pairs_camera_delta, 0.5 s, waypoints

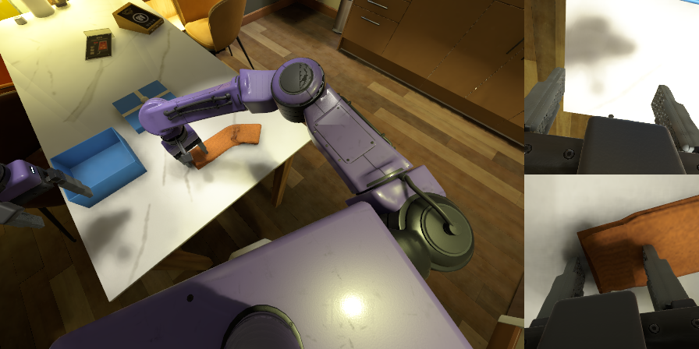R -230 -62 646, 10 38 92, 74 -64 19, 64. L -448 70 415, 0 45 89, 74 -60 30, 94. Base. Head -23 63. Camera 1314, 0 -45 -89

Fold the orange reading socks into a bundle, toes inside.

R: position x=+8 y=-4 z=+7 rotation rx=-0.1 ry=+0.2 rz=-0.1 grip=-46 | L: position x=+0 y=+0 z=+1 rotation rx=-0.1 ry=+0.0 rz=+0.0 | base forward=+0 left=+0 turn_left=+0.0
